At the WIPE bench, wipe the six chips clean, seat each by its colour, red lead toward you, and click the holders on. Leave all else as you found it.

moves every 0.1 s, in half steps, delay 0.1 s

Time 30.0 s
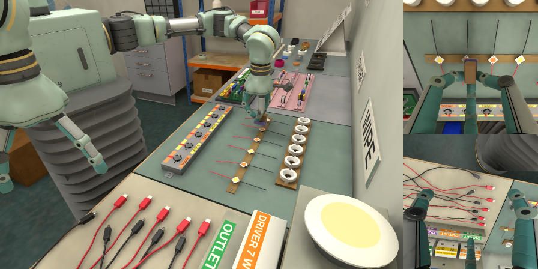C534 R433565330500600500573500568142t500418647i571541647m429541647e372522299 L540604427500600500504500400011t500516646i514490646m494497642e515539493

L499536506t501483491
L497524503t501483491
Lt501483491
Lt501483491
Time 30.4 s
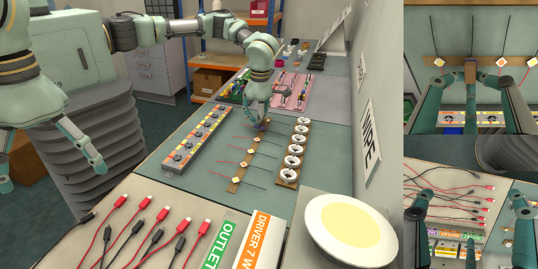C534 R434565330500600500573500568142t500418647i571541647m429541647e372522299 L541610428500600500504500400011t500516646i514490646m494497642e515541493

Lt501483491i486519489
Lt501483491
Lt501483491
Lt501481489i484520487m505503497
Lt501479488i482521485m507504495
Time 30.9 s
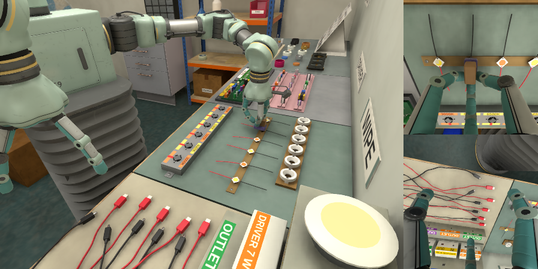C534 R433565330500600500573500568142t500418647i571541647m429541647e372522299 L541610428500600500504500400011t500516646i514490646m494497642e515541493

Lt501477486i479523482m510505493
Lt501478488m509505494
Lt501479488
Lt501479489i480523483
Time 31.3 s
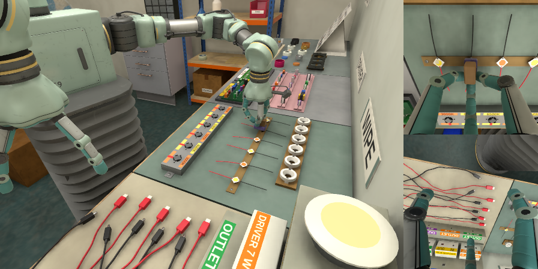C534 R433565330500600500573500568142t500418647i571541647m429541647e372522299 L541610428500600500504500400010t500516646i514490646m494497642e515541493

L498500500t501479488m508504495
L503500497t501479488
L511500494t501479488
L518500490t501479488i480524482
L522500487t501479488m507504495
L509498494t501479488
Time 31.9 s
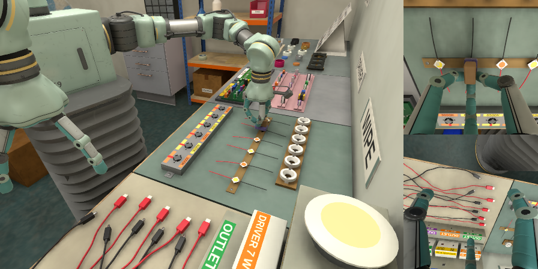C534 R433565330500600500573500568142t500418647i571541647m429541647e372522299 L542610427500600500504500400010t500516646i514490646m494497642e516541491

L493498504t501479488m507504496
L476498511t501479488
L472498514t501479488m507503496
L483498508t501479488i481524483
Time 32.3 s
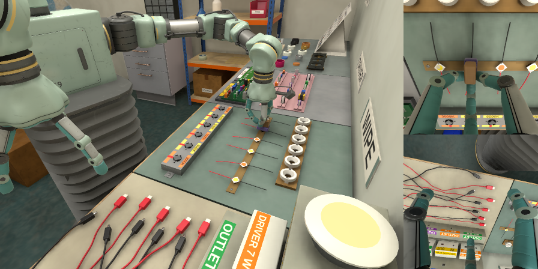C534 R434565330500600500573500568142t500418647i571541647m429541647e372522299 L542610427500600500504500400010t500516646i514491646m494497642e515541493

L502498498t502479488
L518498488t502479488
L524498487t502479488
L511500494t502479488
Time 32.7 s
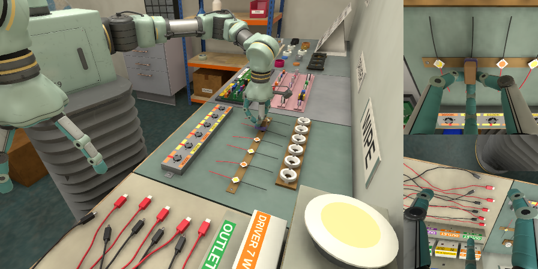C534 R433565330500600500573500568142t500418647i571541647m429541647e372522299 L542610427500600500504500400010t500516646i514490646m494497642e516541491

L493498504t502479488
L476498511t502479488m506503496
L470498515t502479488
L483498508t502479488
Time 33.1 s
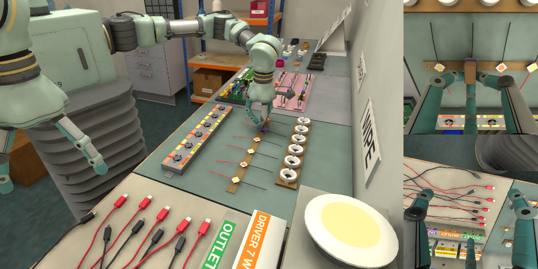C534 R434565330500600500573500568142t500418647i571541647m429541647e372522299 L542610427500600500504500400010t500516646i514491646m494497642e515541493

L502498498t502479488
L518498488t502479488
L525496484t502479488
L520486489t502479488
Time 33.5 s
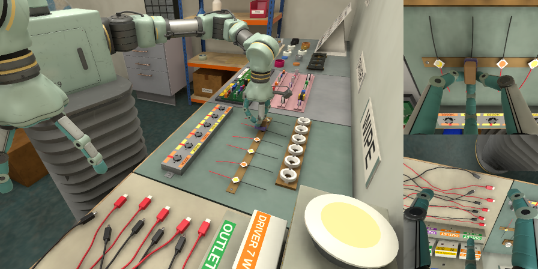C534 R433565330500600500573500568142t500418647i571541647m429541647e372522299 L542610427500600500504500400010t500516646i514490646m494497642e516541491

L513470501t502479488
L509456523t501484492i486519489m501501500
L510448547t501485492m500501500
L514458573t501484492
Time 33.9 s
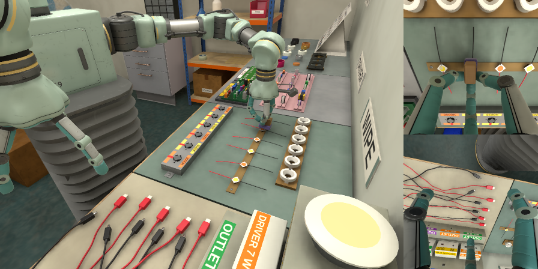C534 R434565330500600500573500568142t500418647i571541647m429541647e372522299 L545606428500600500504500400011t500516646i514490646m494497642e515540493

L517476588t501483491i484520487m501501499
L516504581t501483491m502501499
L511526561t501483491
L504540536t501483491
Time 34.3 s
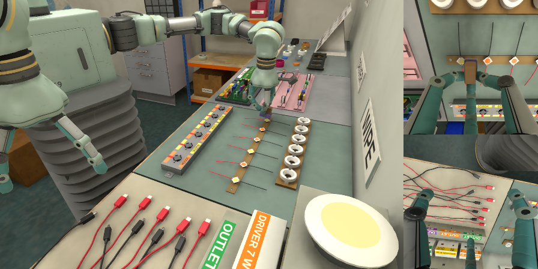C534 R433565330500600500573500568142t500418647i571541647m429541647e372522299 L548604440500600500504500400011t500516646i514490646m494497642e512539501

L500542516t501483491
L497530507t501483491
Lt501483491
L498504500t501483491
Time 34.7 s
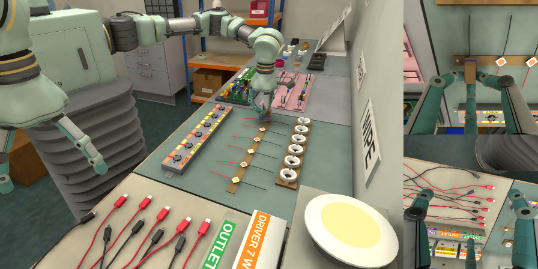C534 R434565330500600500573500568142t500418647i571541647m429541647e372522299 L548610443500600500504500400011t500516646i514490646m494497642e511540502

Lt501483491i485519488
Lt501483491
Lt501481490i483520486m505503497
Lt501479488i481522484m507504495
Lt501477486i479523482m510505493
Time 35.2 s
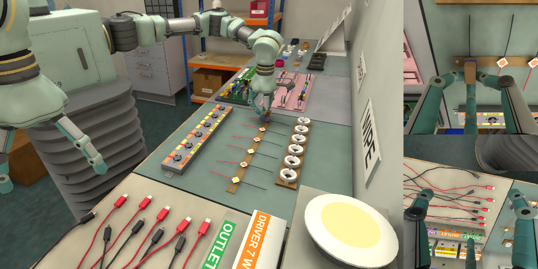C534 R433565330500600500573500568142t500418647i571541647m429541647e372522299 L549610443500600500504500400011t500516646i514490646m494497642e511540502

Lt501478488m509505494
Lt501479488
Lt501479489
Lt501479488i480523482m508504495
Lt501479488
L503500497t501479488
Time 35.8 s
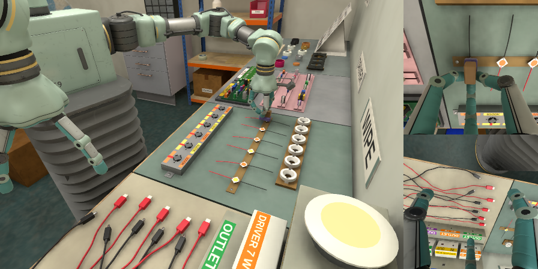C534 R433565330500600500573500568142t500418647i571541647m429541647e372522299 L549610443500600500504500400010t500516646i514490646m494497642e511540502

L509498494t501479488
L518498490t501479488i480524482
L520498487t501479488m507504495
L508498492t501479488i481524483
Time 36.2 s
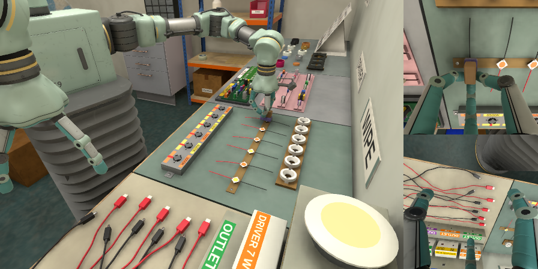C534 R433565330500600500573500568142t500418647i571541647m429541647e372522299 L550610442500600500504500400010t500516646i514490646m494497642e512541500

L492498502t501479488m507503496
L476498511t501479488
L470498515t502481490i483522486m504502498
L483498508t501484492i485519488m502501499
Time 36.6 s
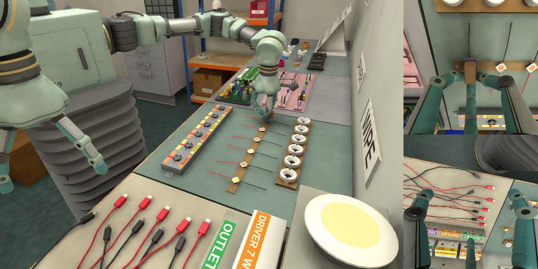C534 R434565330500600500573500568142t500418647i571541647m429541647e372522299 L550610442500600500504500400010t500516646i514491646m494497642e512541502

L503498497t501482490i483521486m505503497
L518498490t501482490i485520488m503502498
L524498487t501482490i486519488m503501498
L510498492t501480489i483521486m506503497
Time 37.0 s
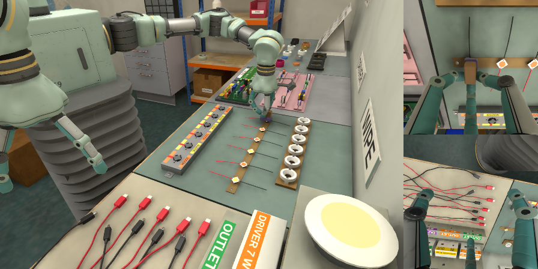C534 R433565330500600500573500568142t500418647i571541647m429541647e372522299 L550610442500600500504500400011t500516646i514490646m494497642e512541500

L492498502t501478487i481522484m508504495
L476498511t501478487i480523483m509505494
L470498515t501481490i483522486m505503497
L485498507t501480489i481523484m507504496
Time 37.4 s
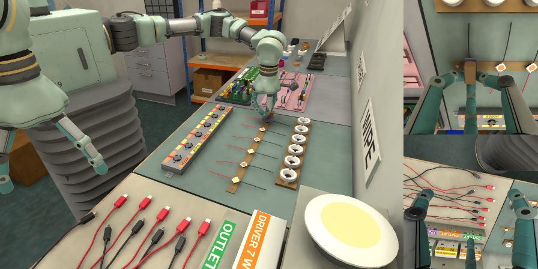C534 R434565330500600500573500568142t500418647i571541647m429541647e372522299 L550610442500600500504500400010t500516646i514490646m494497642e512541502

L503498497t501479489i480523483m508504495
L518498490t501479488
L524498487t501479489
L520496487t501479488i480524483
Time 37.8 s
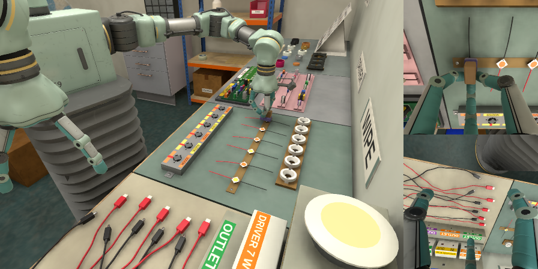C534 R433565330500600500573500568142t500418647i571541647m429541647e372522299 L550610442500600500504500400010t500516646i514490646m494497642e512541500

Lt501479488
L503490497t501479488m507503495
L500486498t501485492i486519488m501500499
L498482498500506500500t501485492i487519489
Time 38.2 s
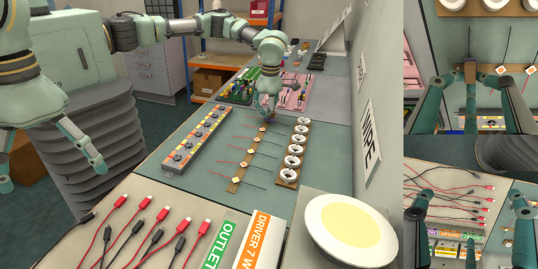C534 R434565330500600500573500568142t500418647i571541647m429541647e372522299 L552610441500600500504500400010t500516646i514490646m495498642e513541499

L496480499500516500500t501483491i486519489m501500500
L491480498500528498500t501483491i484520487
L489482496500540498500t501483491m502501499
L487484495500546500500t501483491
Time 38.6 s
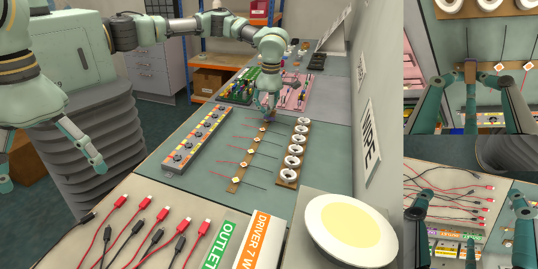C534 R433565330500600500573500568142t500418647i571541647m429541647e372522299 L552607441500600500495500400011t500516646i514490646m494497642e513540499

L482488494500550500500t501483491
L480490492500552500500t501483491
L477492491500552500500t501483491
L473494489500552500500t501483491
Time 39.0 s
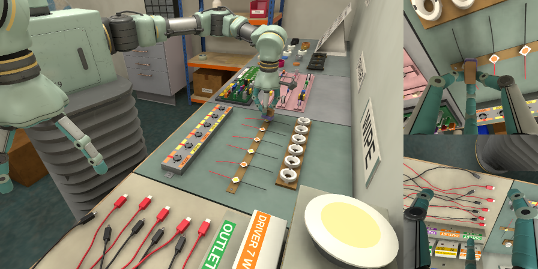C534 R433565330500600500573500568142t500418647i571541647m429541647e372522299 L550606440500600500469500405011t500516646i514490646m494497642e513539500

L471496488500552500500t501483491
L466496487500552500500t501483491
L464496485500552500500t501483491
L462496484500552500500t501483491
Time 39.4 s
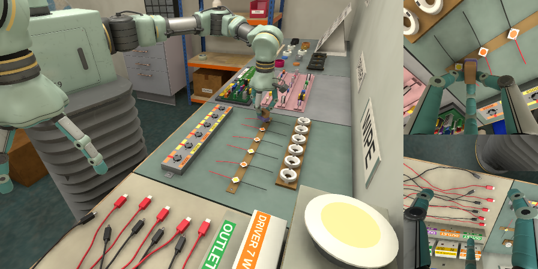C534 R433565330500600500573500568142t500418647i571541647m429541647e372522299 L546606438500600500447500415011t500516646i514490646m494497642e513539500

L460496484500552500500t501483491
L457498483500552500500t501483491
L457500483500552500500t501483491e505494495
L457500483500552500500t501483491e504494491
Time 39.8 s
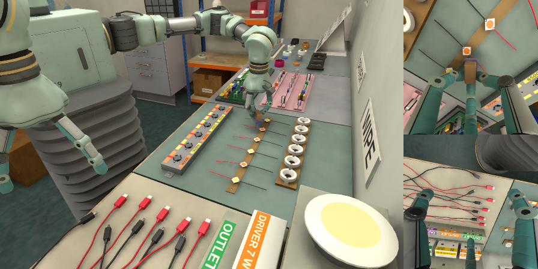C534 R433565330500600500573500568142t500418647i571541647m429541647e372522299 L540606435500600500423500436011t500516646i514490646m494497642e512539500

L459502482500552500500t501483491e504496491
L462504484500552500500t501483491e505498493
L464506485498552500500t501483491
L468508486500552500500t501483491
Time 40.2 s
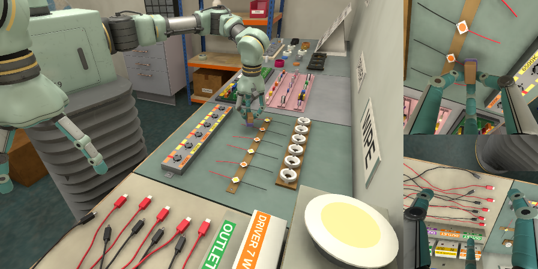C534 R433565330500600500573500568142t500418647i571541647m429541647e372522299 L534607433500600500409500459011t500516646i514490646m494497642e513538499

L471512488500550500500t501483491
L475514489500546500500t501483491
L478514493500538500500t501483491
L482514494500526500500t501483491
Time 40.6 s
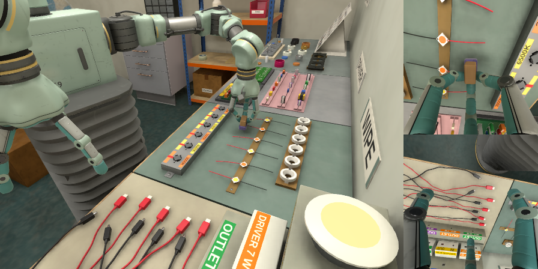C534 R433565330500600500573500568142t500418647i571541647m429541647e372522299 L530609431500600500401500485011t500516646i514490646m494497642e513539499

L487514497t501483491
L491514498t501483491
L494512499t501483491
L496508499t501483491
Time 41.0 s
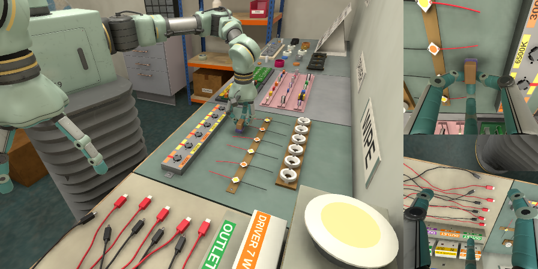C534 R433565330500600500573500568142t500418647i571541647m429541647e372522299 L528612430500600500400500493011t500516646i514490646m494497642e513539498

L496504499t501483491
Lt501483491
L498500500t501483491
Lt501483491i485519488
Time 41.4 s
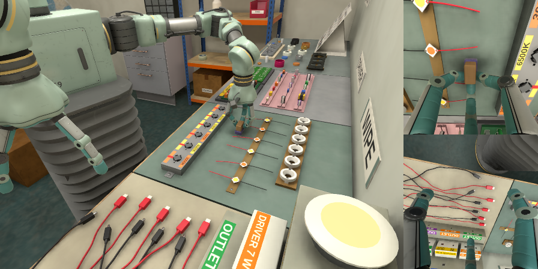C534 R433565330500600500573500568142t500418647i571541647m429541647e372522299 L528613430500600500400500493011t500516646i514490646m494497642e513540498

Lt501483491m502502499
Lt501483491i486519488
Lt501483491i485519488
Lt501483491
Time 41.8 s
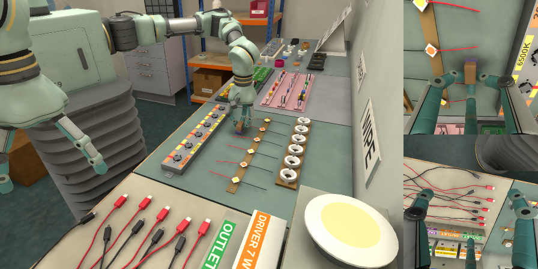C534 R433565330500600500573500568142t500418647i571541647m429541647e372522299 L528613430500600500400500493011t500516646i514490646m493497643e513540498

Lt501483491
Lt501483491
Lt501483491
Lt501483491
Lt501483491
Lt501487494i486511492m502501499
Lt500496498i496505498m501500500
Lt500501500i501500500m499500500
Lt500502500i503500500m498499500
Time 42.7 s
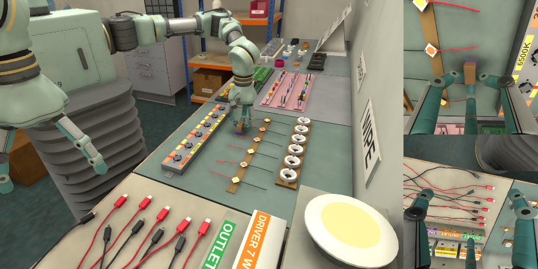C534 R433565330500600500573500568142t500418647i571541647m429541647e372522299 L528613430500600500400500493012t500517646i514489646m493497643e513540498

Lt500503500i504499500m497498500
Lt500504500i504499500m496497500
Lt500510500i509497500m488492502
Lt500507500i507498500m487492503
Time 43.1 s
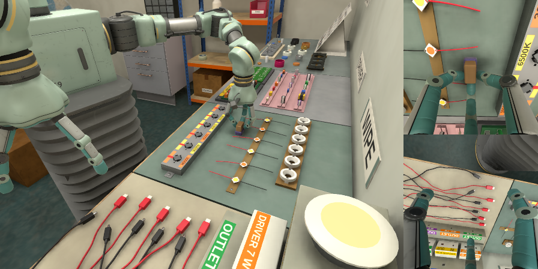C534 R433565330500600500573500568142t500418647i571541647m429541647e372522299 L528613430500600500400500493020t500521646i518488646m490495643e513540498

Lm489493503
Lm493496502
hold
L496488499
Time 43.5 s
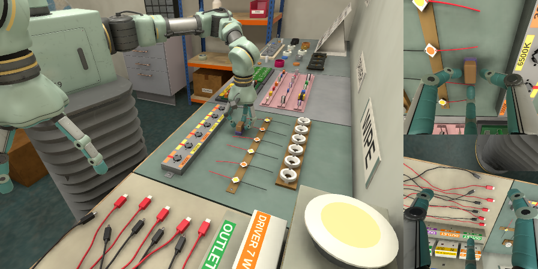C534 R433565330500600500573500568142t500418647i571541647m429541647e372522299 L528613430500600500400500493038t500527646i524486646m478487646e513540498

L496478499
L496464501m499499500
L498454500
L498456500
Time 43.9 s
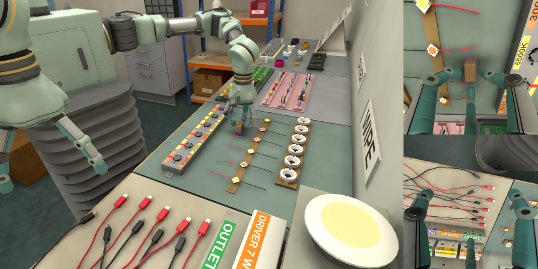C534 R433565330500600500573500568142t500418647i571541647m429541647e372522299 L528610430500600500400500493039t500527646i524486646m476486646e513539498

L498462500
L498474500
hold
hold
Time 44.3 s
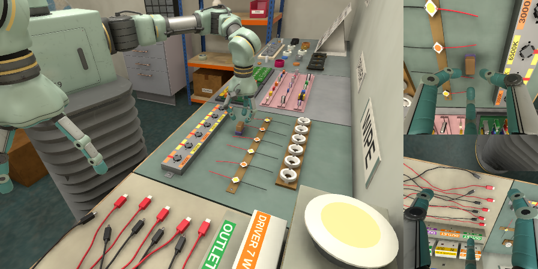C534 R433565330500600500573500568142t500418647i571541647m429541647e372522299 L528605430500600500400500493039t500527646i524486646m476486646e513537499

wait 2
Lt500501500
Lt500508503i507496503m493496503
Lt500522505i522487505m478488505
Lt500539504i536479503m464479503
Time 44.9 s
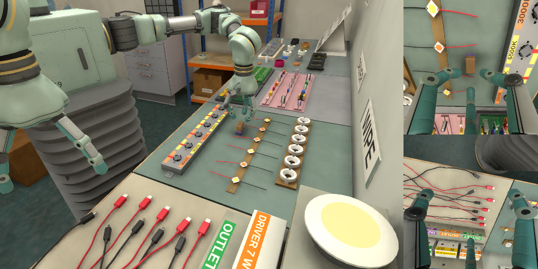C534 R433565330500600500573500568142t500418647i571541647m429541647e372522299 L528605430500600500400500493047t500532648i527484648m473484648e513537499

Lt500543499i539477498m461477498
Lt500531496i529484495m471483495
Lt500520495
hold
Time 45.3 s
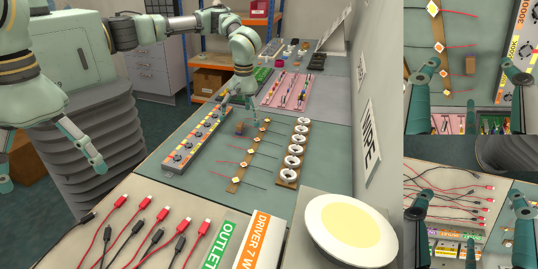C534 R433565330500600500573500568142t500418647i571541647m429541647e372522299 L528605430500600500400500493139t500576648i568461648m433461648e513537499

hold
Lt500501500
L496496499t500493500i496501500m503502500
L495496495500492500500t500486500i490505500m510506500
